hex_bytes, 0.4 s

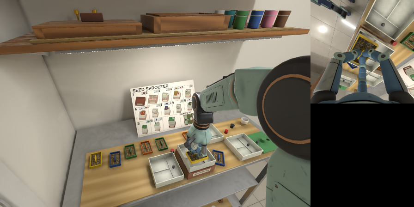R 180 523 393, 3 100 -7, -28 7 96, 2, tips 0 -11 146, 7 4 145, -7 4 145. Base. Head -16 34. Camera 662, 0 56 83, 100 0 0

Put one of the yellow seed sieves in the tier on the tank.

7F482F97B7E47F67E6FFF800800800800800800800800800800800800800800
